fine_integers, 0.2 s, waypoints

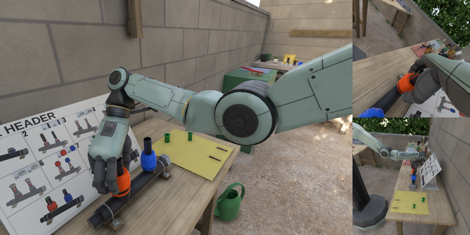R 661 195 110, 0 0 -100, -53 85 0, 60, tips 20 16 149, 31 95 150, 8 96 150, -13 49 80. Base. Camera 287 359 475, 63 -65 -43, -71 -70 2
66102,19486,11036,-8634,30194,-10,6022,1965,1601,14896,3139,9501,14952,825,9565,14998,-1331,4859,7957,0,0,0

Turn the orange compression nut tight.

65998,19578,11222,-10332,29657,-10,6058,1955,1575,14897,3138,9521,14954,799,9532,14993,-1331,4859,7968,-7,0,2
